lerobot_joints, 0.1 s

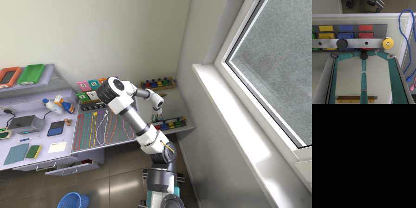R joints 140 24 108 124 -111 -40 -119, 125 -548 40, 0 0 -100, 98 -21 0, 22, tips 0 -18 199, 15 8 199, -15 8 199. Torso joints 265. Base. Head -84 56. Camera 81 -81 997, 6 -55 -83, -99 -11 0
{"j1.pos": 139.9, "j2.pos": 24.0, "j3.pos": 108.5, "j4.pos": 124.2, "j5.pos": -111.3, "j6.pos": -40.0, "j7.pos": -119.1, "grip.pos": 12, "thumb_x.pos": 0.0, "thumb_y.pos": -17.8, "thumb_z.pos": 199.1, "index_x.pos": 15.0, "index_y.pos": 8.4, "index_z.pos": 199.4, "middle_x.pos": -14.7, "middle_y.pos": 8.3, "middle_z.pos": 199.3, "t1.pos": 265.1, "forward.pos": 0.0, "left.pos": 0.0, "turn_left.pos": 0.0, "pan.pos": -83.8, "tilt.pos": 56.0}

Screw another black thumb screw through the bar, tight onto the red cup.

{"j1.pos": 145.2, "j2.pos": 17.5, "j3.pos": 105.1, "j4.pos": 128.5, "j5.pos": -118.5, "j6.pos": -40.9, "j7.pos": -129.4, "grip.pos": 4, "thumb_x.pos": 0.0, "thumb_y.pos": -10.0, "thumb_z.pos": 197.0, "index_x.pos": 5.1, "index_y.pos": 2.5, "index_z.pos": 195.6, "middle_x.pos": -3.6, "middle_y.pos": 2.2, "middle_z.pos": 195.5, "t1.pos": 265.5, "forward.pos": 0.0, "left.pos": 0.0, "turn_left.pos": 0.0, "pan.pos": -83.7, "tilt.pos": 56.0}
